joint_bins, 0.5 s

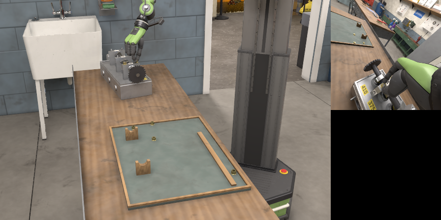R joints -55 104 100 -19 116, 419 -496 1019, 2 0 -100, 96 -27 2, 1, tips 12 35 124, 18 58 126, 7 45 69, -11 42 62. Torso joints 885. Base. Camera 1938 240 1562, -84 -33 -43, -36 93 -1

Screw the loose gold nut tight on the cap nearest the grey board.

128 128 128 128 128 24 127 117 130 127 139 130 128 128 128 128 128 128 128 128 128 128
